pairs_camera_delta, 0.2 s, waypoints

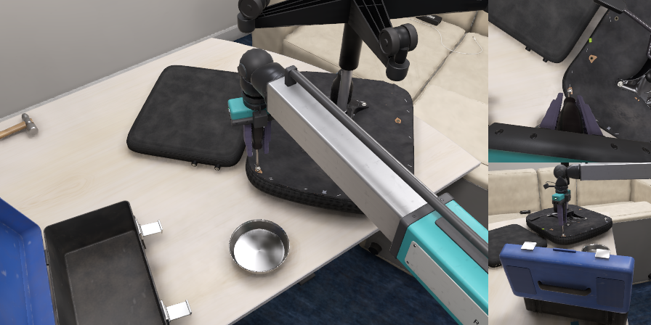R 34 -35 1233, 3 65 76, 98 -17 11, 32. Camera 1070, -3 -65 -76

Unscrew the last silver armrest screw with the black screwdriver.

position x=+1 y=-1 z=-1 rotation rx=+0.7 ry=+13.6 rz=+16.0 grip=-32
